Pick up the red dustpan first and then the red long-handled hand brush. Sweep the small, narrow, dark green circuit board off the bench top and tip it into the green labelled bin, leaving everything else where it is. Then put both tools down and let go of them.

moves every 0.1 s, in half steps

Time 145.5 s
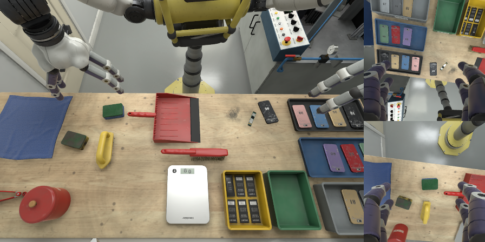C565 R410642356500600500599500514202t529383735i529616735m471616735r471384735e343571452 L635609326500600500401500486202t529617735i529383734m471383734r471617734e675578423

Rt500501500i500499500m500499500r500501500 Lt500499500i500501500m500501500r500499500
R493500508497498501500t500512500i500488500m500488500r500512500 L490504498500498500500t500488500i500512500m500512500r500488500e497494503
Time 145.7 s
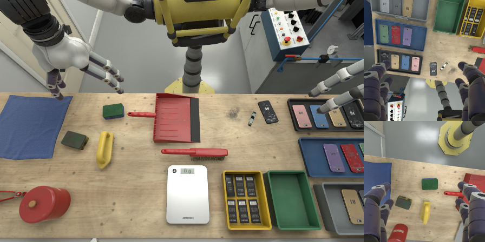C565 R410642356500600500599500514202t529384735i529615735m471615735r471385735e343571452 L635609326500600500401500486202t529616735i529384735m471384735r471616735e675578423

R483502521495496502500 L475508497499492502500i500512500m500512500r500488500e490484504
R467504540488492502500t500510499i500489499m500489499r500511499 L455512493499486502500t500490500i500511500m500511500r500489500e479474509
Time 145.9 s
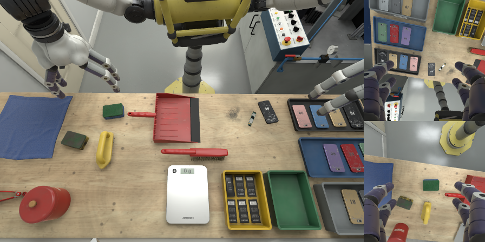C565 R408643359499600497599502516184t529395735i529605735m471605735r471395735e341573455 L632610325499600500402499482185t529605735i529395735m471395735r471605735e674576424

R452504556484490502500t500506499i500490499m500490499r500510499 L437516490499482504500t500494500i500511500m500511500r500489500e474474505
R446504565484488502500t500505500i500489500m500489500r500511500 L428522486498480506500t500495500i500511500m500511500r500489500e477486497
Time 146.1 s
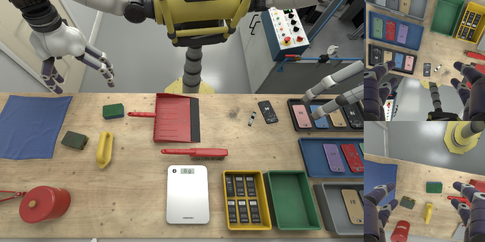C565 R401643366498599489598504520174t529399734i529599734m471599734r471402734e333581463 L624613324498600500403498474175t529602735i529401735m471401735r471599735e670573424

R453506559486490503500t500506500i500488500m500488500r500512500 L434520487498480506500t500494500i500511500m500511500r500489500
R458506552488490504500t500508500i500488500m500488500r500512500 L441522487498482506500t500493500i500511500m500511500r500489500
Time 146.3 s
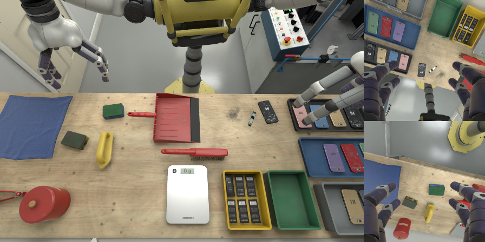C565 R397643371498598482597506524163t529402734i529591735m471591735r471409735e325593469 L617615322497600499406497467165t529598735i529408735m471408735r471592735e667573423

R460506551491490505500t500508500i500488500m500488500r500512500 L446520489498484506500t500492500i500511500m500511500r500489500
R471506534496494505500t500508500i500488500m500488500r500512500 L462508493499490504500t500492500i500511500m500511500r500489500
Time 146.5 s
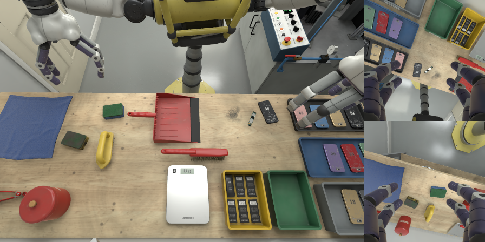C565 R393644376499597477596508527150t529408734i529584734m471584734r471416734e319607472 L611617321496600498408496461152t529592735i529415735m471415735r471585735e666573422

R484502517t500508500i500488500m500488500r500512500 L480506496499494504500t500492500i500511500m500511500r500489500
R492500510503500503500t500509500i500488500m500488500r500512500 L491506496t500491500i500511500m500511500r500488500
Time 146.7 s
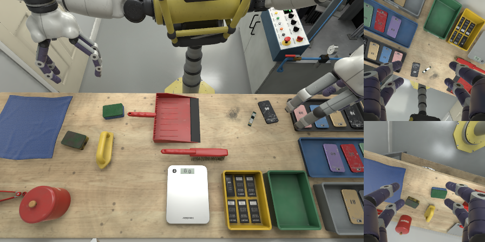C565 R391644377498597476596509528138t529413734i529576734m471576734r471424734e317613472 L610617321495600498409495459141t529587735i529421735m471421735r471579735e665573421

R492500510503500503500t500510500i500488500m500488500r500512500 L493504497499498504500t500491500i500512500m500512500r500488500
R489504511501498503500t500510500i500488500m500488500r500512500 L488502497499496502500t500491500i500512500m500512500r500488500
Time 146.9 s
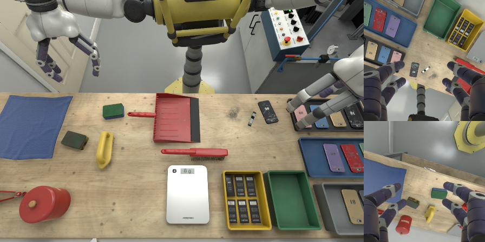C565 R390644379497597476596509528124t529420734i529569734m471569734r471431734e317614472 L608617321494600497409494458127t529581735i529429735m471429735r471571735e665573421

R489504511499498502500t500510500i500488500m500488500r500512500 L487504499499496502500t500491500i500512500m500512500r500488500
R491502512499498502500t500510500i500488500m500488500r500512500 L490506498t500490500i500512500m500512500r500488500
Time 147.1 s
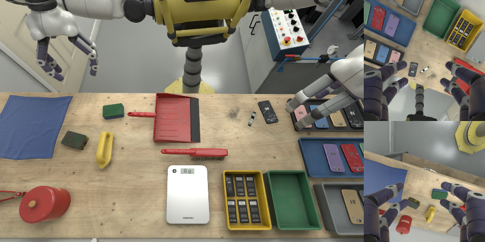C565 R389645380497597475595510529110t529426734i529562734m471562734r471438734e316618472 L607618320494600497410493457114t529575735i529436735m471436735r471564735e664573421

R492500510499498502500t500510500i500488500m500488500r500512500 L490504498499498502500t500490500i500512500m500512500r500488500
R492500510499498502500t500512500i500488500m500488500r500512500 L488504497499496502500t500490500i500512500m500512500r500488500
